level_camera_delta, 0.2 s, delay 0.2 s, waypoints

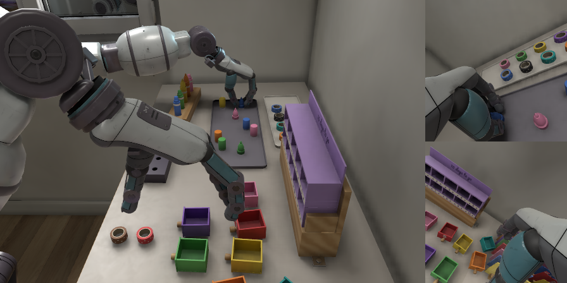R -60 326 345, 0 100 0, 100 0 -2, 119, tips 21 -14 152, 30 130 154, 6 130 155. L 78 526 1053, 4 100 1, -97 4 -23, 12, tips 22 -40 153, 34 -73 154, 9 -72 155. Base. Camera 554, -2 55 84, 100 4 0

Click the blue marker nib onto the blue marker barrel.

R500500500 L495490500500500500499t499501500i500504500m500499500 B500500500
